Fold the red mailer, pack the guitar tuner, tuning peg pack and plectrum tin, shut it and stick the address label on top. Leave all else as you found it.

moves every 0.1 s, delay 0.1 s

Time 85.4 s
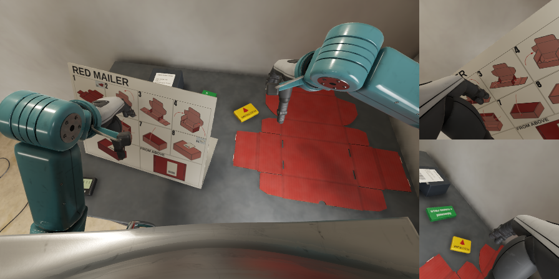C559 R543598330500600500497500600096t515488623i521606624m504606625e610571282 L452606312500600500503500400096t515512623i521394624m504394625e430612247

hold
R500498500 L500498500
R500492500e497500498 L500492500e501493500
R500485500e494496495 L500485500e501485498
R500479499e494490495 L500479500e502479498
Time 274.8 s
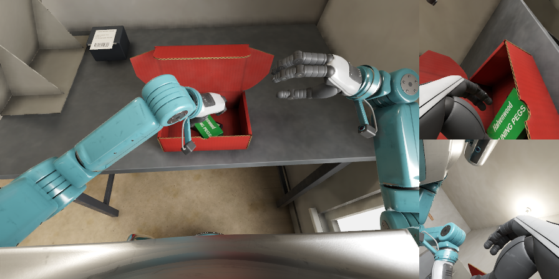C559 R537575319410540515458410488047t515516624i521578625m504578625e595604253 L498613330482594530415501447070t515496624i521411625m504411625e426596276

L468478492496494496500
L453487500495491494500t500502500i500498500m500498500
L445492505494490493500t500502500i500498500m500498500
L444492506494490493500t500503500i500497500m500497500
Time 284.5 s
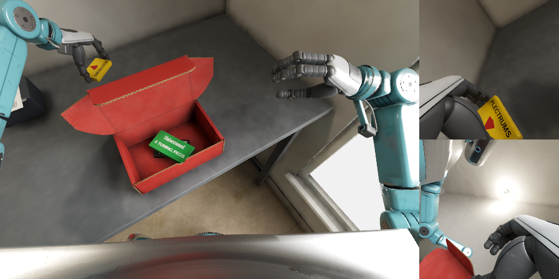C559 R537575319410540515458410488047t515516624i521578625m504578625e595604253 L418606370500600500474500403082t515501625i521402627m504405625e401578279

B489469571
B488469573
B488469573
B489470569
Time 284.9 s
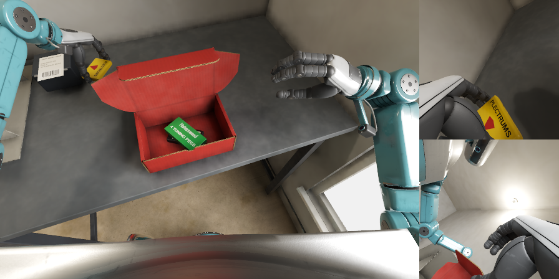C559 R537574319410540515458410488047t515516624i521578625m504578625e595604253 L418606370500600500474500403082t515501625i521402627m504405625e401578279

B490473563
B491477554
B493481544
L499500500 B495486532
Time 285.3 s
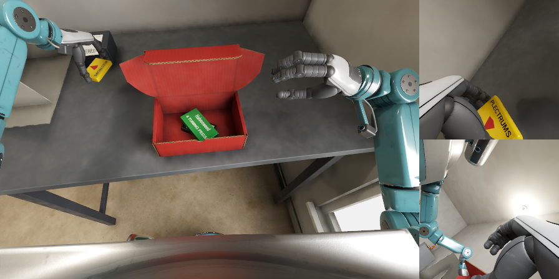C559 R537574319410540515458410488047t515516624i521578625m504578625e595604253 L418606370500600500474500403082t515501625i521402627m504405625e401578280

B497492519
Lt499493501i499502501m501507500
hold
hold
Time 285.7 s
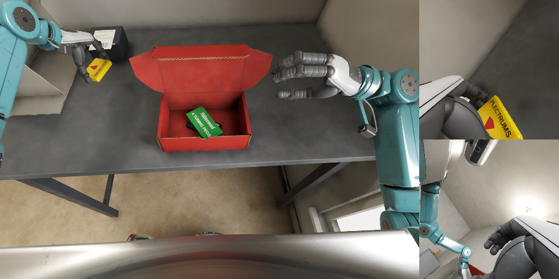C559 R537574319410540515458410488047t515516624i521578625m504578625e595604253 L418606370500600500474500403082t515501625i520403627m504405625e401578279

hold
hold
hold
L513499482501506498500
L526498463503511497500
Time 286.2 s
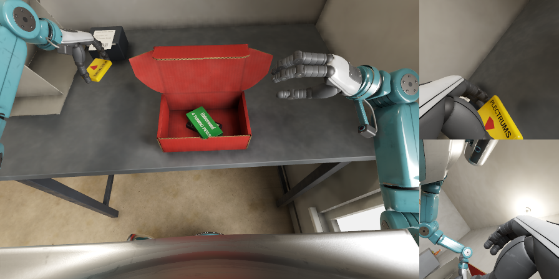C559 R537575319410540515458410488047t515516624i521578625m504578625e595604253 L418606369500600500473500404082t515501625i520403627m504405625e400580278

L532498454503514497500
L532498453503515496500
L532498454503515495500
L532498454503514496500
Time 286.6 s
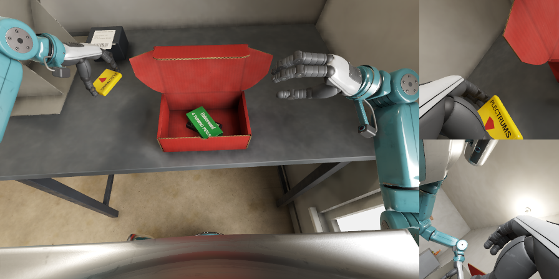C559 R537575319410540515458410488047t515516624i521578625m504578625e595604253 L431605351506600505455507411082t515501625i520403627m504405625e394587264

L533498454502514496500
L534498455502514496500
L536498458502514496500
L540498464502512497500
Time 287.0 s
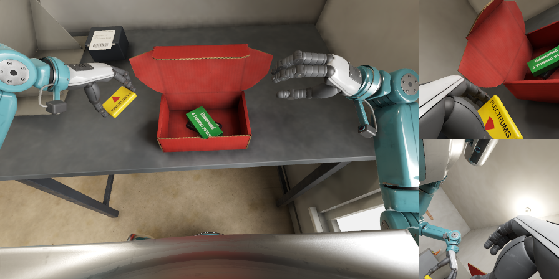C559 R537574319410540515458410488047t515516624i521578625m504578625e595604253 L445604332512599507439513422082t515501625i520403627m504405625e392591254

L547499476500508500500
L552501488498505502500
L553501498497502504500
L553501504497500505500e543509535
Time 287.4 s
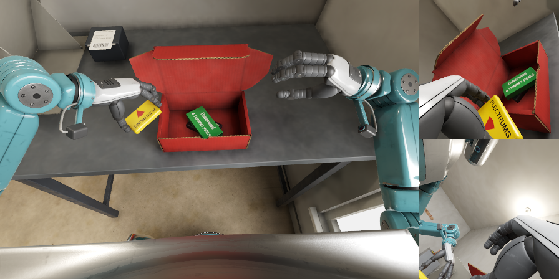C559 R537575319410540515458410488047t515516624i521578625m504578625e595604253 L465604323512599506431512429082t515501625i520403627m504405625e401595261

L553501507498499505500
L554501508498499505500
L552503509497498505500
L548507511497498505500
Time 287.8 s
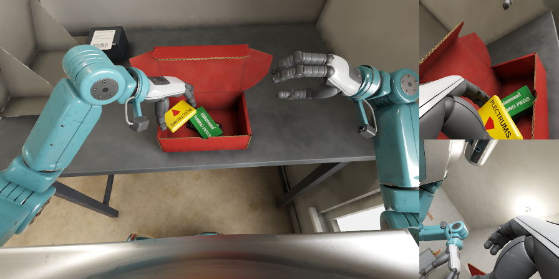C559 R537575319410540515458410488047t515516624i521578625m504578625e595604253 L488605326504600502431504428082t515501625i520403627m504405625e421596275

L531518517
L512529521500500501500
L501534516
L499532508t500494500i500501500m500505500
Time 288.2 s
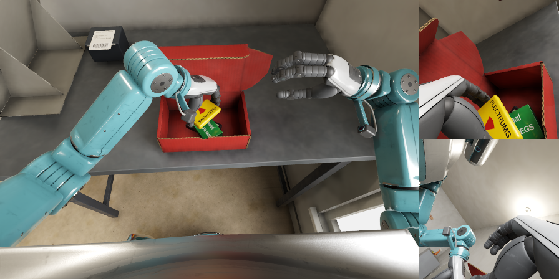C559 R537575319410540515458410488047t515516624i521578625m504578625e595604253 L499614333500600499432499427082t515501625i520403627m504405625e429596277

L499520502t500498500m500502500
Lt500501500i500499500m500499500
Li500498500m500498500
L499500500t500502501i500498500m500498500
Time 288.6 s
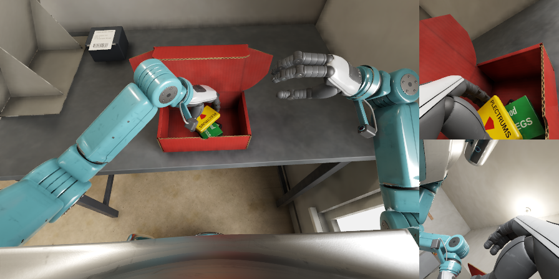C559 R537575319410540515458410488047t515516624i521578625m504578625e595604253 L499620334500600500432500427084t515503625i520402627m504404625e429598275

Lt500502500i500498499m500498500
Lt500505499i500495498m500494500
Lt500505499i501493498m500493500
Lt500505499i501490497m500494500
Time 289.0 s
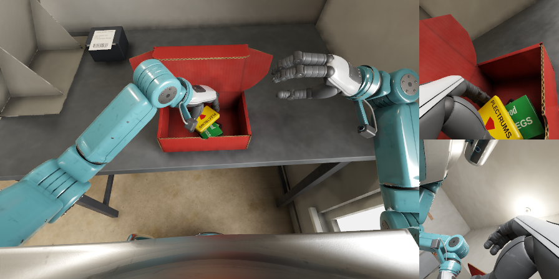C559 R537575319410540515458410488047t515516624i521578625m504578625e595604253 L498620334500600500432500427090t515506625i520402626m504400626e428598275

Li501493498
Li500498500
Lt500501500i500502501
hold
hold
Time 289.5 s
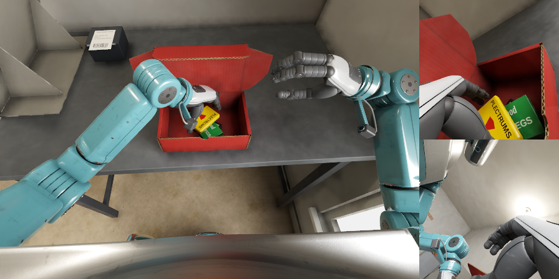C559 R537575319410540515458410488047t515516624i521578625m504578625e595604253 L498620334500600500432500427096t515511623i521396625m504395626e428598275

hold
R491485512506500496500t500501500i500499500 L500482497
R482469524513499492500t500502500i500498500m500499500 L500465492501501500500t500499501i500501501m500502500
R478462530516499490500t500504500i500498500m500498500 L496464487503505500500
R478463530516499489500t500502500 L490473483506510500500t500497501i500504501
